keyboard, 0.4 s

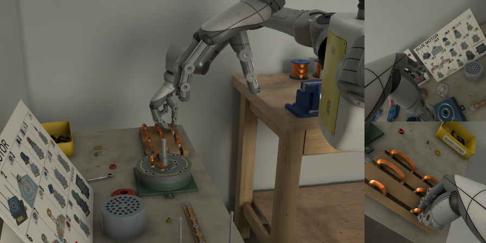R -40 516 1352, 32 95 7, -93 33 -18, 4, tips 17 40 134, 26 60 135, 7 60 135, -11 43 69. L 60 191 670, 0 100 0, 97 0 24, 104, tips 9 10 133, 25 -112 135, 6 -113 135, -11 -113 131. Base. Camera 566, 0 35 94, 100 0 0

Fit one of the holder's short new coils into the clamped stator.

R> r28 x4 index 0 -1 0 middle 0 -1 0 ring 0 0 -3
